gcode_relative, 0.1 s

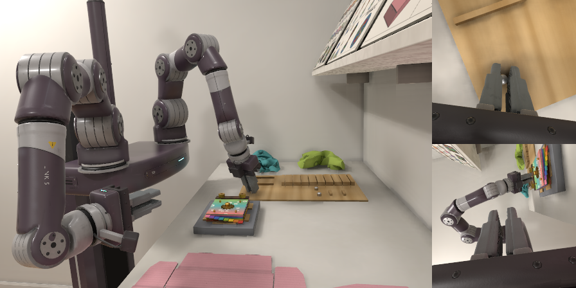R 291 -334 147, 26 97 2, 0 2 -100, 12. L 359 160 24, 15 40 -90, 93 -36 0, 12. Base. Camera 658 -898 356, -36 92 -16, 93 36 -6

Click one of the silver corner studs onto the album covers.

T2 G91 G1 X0.8 Y-0.3 Z16.0 A-0.4 B0.2 C-2.0 S0.0
